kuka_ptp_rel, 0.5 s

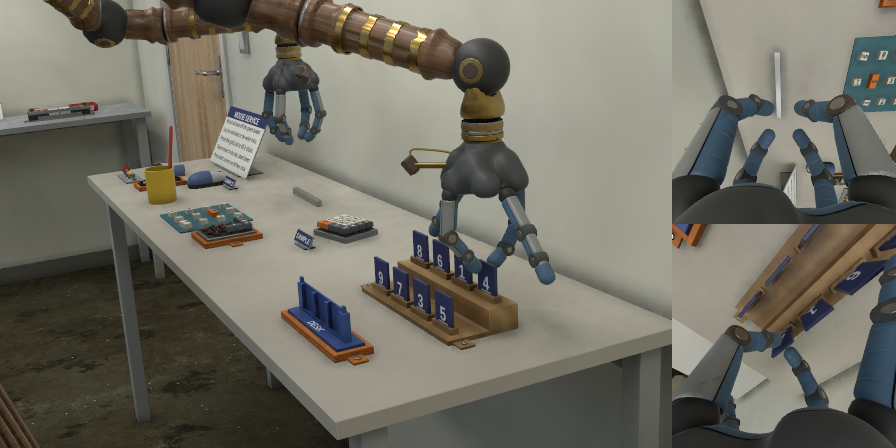R joints -18 70 96 55 104 74 127, 825 -373 98, 0 -1 -100, 97 24 0, 12, tips 0 -18 177, 145 0 159, 0 13 175, -145 0 159. L joints 69 61 -84 84 61 -92 69, 679 534 162, 0 0 -100, -56 -83 0, 48, tips 0 34 179, 33 0 179, 0 -34 179, -33 0 179. Torso joints 488. Camera 397 -1579 514, 16 95 -26, 98 -19 -7

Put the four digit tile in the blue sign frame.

R: PTP_REL {A1 -0.04, A2 0.07, A3 0.03, A4 0.35, A5 0.03, A6 0.10, A7 -0.31}
R: GRIP(26.3)
R: SET_middle({middle_x 0.0, middle_y -2.2, middle_z -0.6})
L: PTP_REL {A1 0.15, A2 0.00, A3 0.02, A4 0.45, A5 0.00, A6 -0.23, A7 0.24}
L: GRIP(47.9)
